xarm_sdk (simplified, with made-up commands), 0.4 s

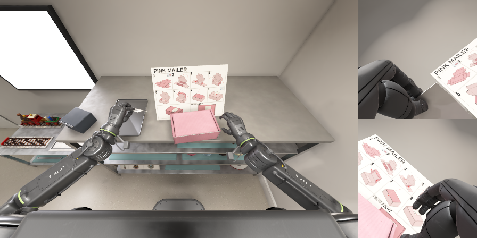R 451 -204 1010, 68 19 -71, 69 18 71, 40, tips 13 13 104, 18 65 105, 3 66 105, -11 66 102, -23 68 91. L 489 208 1062, 82 -22 -53, -51 14 -85, 0, tips 12 -34 104, 17 -42 106, 3 -44 104, -10 -41 102, -23 -40 92. Base. Head 0 52. Camera 128 -3 1453, 62 0 -79, 0 -100 0
right.set_servo_cartesian([450.9, -203.7, 1010.5, 135.2, -0.2, 105.1])
right.set_gripper_position(418)
right.move_thumb(12.6, 13.3, 104.3)
right.move_index(17.6, 65.3, 105.2)
right.move_middle(3.3, 65.8, 105.1)
right.move_ring(-10.6, 66.4, 102.3)
right.move_little(-23.3, 67.5, 91.5)
left.set_servo_cartesian([488.6, 207.7, 1062.2, -121.8, 0.2, -105.0])
left.set_gripper_position(0)
left.move_thumb(12.5, -34.0, 104.0)
left.move_index(17.1, -42.5, 105.6)
left.move_middle(3.3, -43.8, 104.0)
left.move_ring(-10.0, -40.7, 101.6)
left.move_little(-22.7, -40.3, 92.1)
base.move(0.0, 0.0, 0.0)
head.move(0.0, 51.7)

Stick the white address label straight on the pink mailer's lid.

right.set_servo_cartesian([450.3, -203.8, 1010.7, 135.1, 0.0, 105.1])
right.set_gripper_position(415)
right.move_thumb(12.8, 13.2, 104.3)
right.move_index(17.6, 65.4, 105.2)
right.move_middle(3.3, 65.4, 105.4)
right.move_ring(-10.6, 67.0, 102.3)
right.move_little(-22.8, 67.3, 91.8)
left.set_servo_cartesian([488.0, 207.5, 1062.5, -121.7, 0.1, -105.0])
left.move_thumb(14.5, -42.4, 101.0)
left.move_index(16.7, -35.3, 102.8)
left.move_middle(3.6, -40.3, 102.2)
left.move_ring(-10.1, -39.6, 101.1)
left.move_little(-22.7, -40.2, 92.1)
base.move(7.8, -53.0, 0.0)
